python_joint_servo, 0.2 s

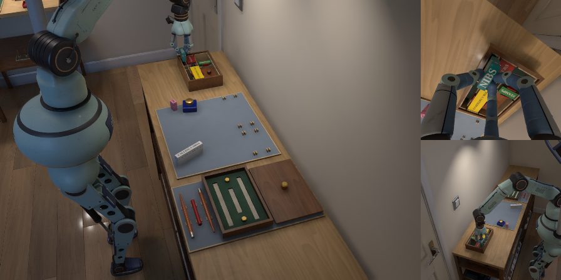R joints -37 51 79 -3 48 39, 474 362 100, -2 0 -100, 100 0 -2, 15, tips 0 -21 147, 9 9 144, -10 9 144. Torso joints 319. Base. Camera 182 -1165 952, 19 72 -67, 96 -28 -3
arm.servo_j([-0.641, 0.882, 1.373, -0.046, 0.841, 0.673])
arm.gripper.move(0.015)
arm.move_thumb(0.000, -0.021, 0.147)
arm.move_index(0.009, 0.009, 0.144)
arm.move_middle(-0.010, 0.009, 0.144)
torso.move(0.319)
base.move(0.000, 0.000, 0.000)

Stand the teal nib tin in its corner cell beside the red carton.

arm.servo_j([-0.631, 0.897, 1.341, -0.014, 0.879, 0.650])
arm.gripper.move(0.000)
arm.move_thumb(0.000, -0.017, 0.145)
arm.move_index(0.008, 0.005, 0.143)
arm.move_middle(-0.011, 0.007, 0.144)
